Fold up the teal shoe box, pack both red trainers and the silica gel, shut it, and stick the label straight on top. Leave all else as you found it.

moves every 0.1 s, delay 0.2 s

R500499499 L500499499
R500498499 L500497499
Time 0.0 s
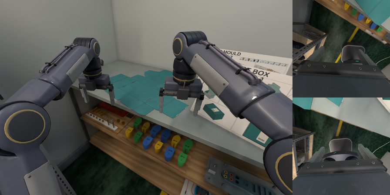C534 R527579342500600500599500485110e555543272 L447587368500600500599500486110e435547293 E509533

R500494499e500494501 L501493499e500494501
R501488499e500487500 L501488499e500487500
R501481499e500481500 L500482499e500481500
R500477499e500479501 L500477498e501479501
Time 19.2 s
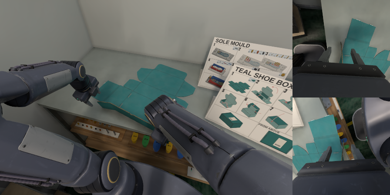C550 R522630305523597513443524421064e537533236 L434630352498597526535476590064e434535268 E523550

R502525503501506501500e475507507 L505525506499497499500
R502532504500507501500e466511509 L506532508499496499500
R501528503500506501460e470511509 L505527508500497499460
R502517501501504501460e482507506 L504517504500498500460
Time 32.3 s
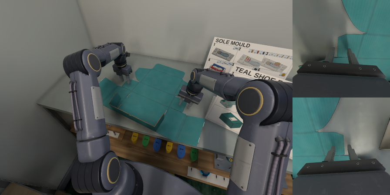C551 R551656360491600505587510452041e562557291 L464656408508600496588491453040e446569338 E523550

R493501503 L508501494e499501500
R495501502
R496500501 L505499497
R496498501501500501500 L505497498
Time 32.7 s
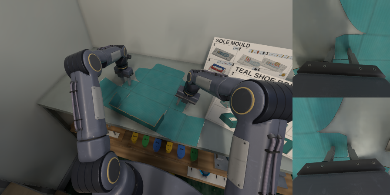C551 R549658362492600504587509452043e560558293 L465658407507600496587491452042e445569338 E523550

R496495501 L505494498
R496492501 L505491497
R496489500 L505489496
R496486501 L506487496
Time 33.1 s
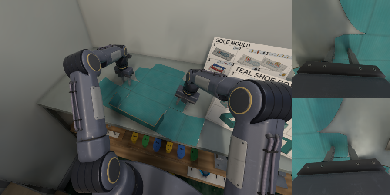C551 R549656362493600504587508452043e560557292 L465656407507600496588492452042e446569337 E523550

R495484501 L507485496
R493483502 L509484495
R491483503 L510483494
R490483504 L512483493
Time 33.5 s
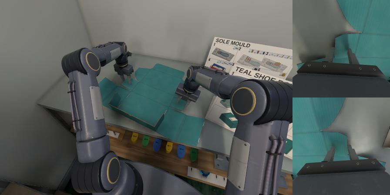C551 R548651362493600504587508452042e560556290 L466650406507600496588492452042e446566336 E523550

R489484505 L513485493
R489488505 L512488493
R491491504 L511491494
R493495503 L509495495
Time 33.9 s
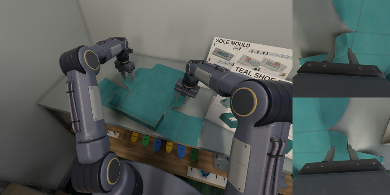C551 R546645364493600504587508452042e558555290 L469645405507600496588492452042e447563334 E523550

R496499501 L505499497
R503507497 L498507501
R510515493e505500500 L492515504499500498500
R512521492502500504500e510500499 L490521506498500496500
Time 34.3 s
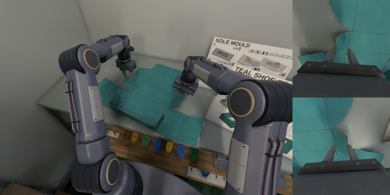C550 R545644365493600504587509452042e558555290 L470643405507600496588492452041e447563334 E523550

R510522493504500506500 L491523505497500494500
R508521494504500507500 L493522503496500492500
R506519495504500507500 L495518501496500492500
R504512496503500505500 L498511500
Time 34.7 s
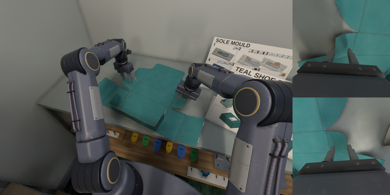C551 R549652362488599507587514453041e563555289 L466652407512599493587486453041e444570338 E523550

hold
L500499499
R501499499
hold
